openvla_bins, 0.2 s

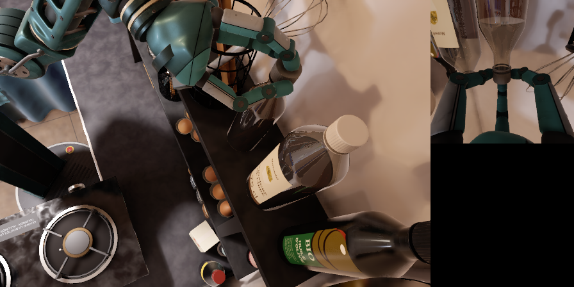R 84 -92 326, 97 22 10, 23 -96 -14, 18, tips 0 -25 151, 20 12 151, -3 2 149. Camera 1093, 13 -35 -93

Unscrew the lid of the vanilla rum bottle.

128 128 128 128 128 128 27 128 128 128 128 128 128 128 128 128
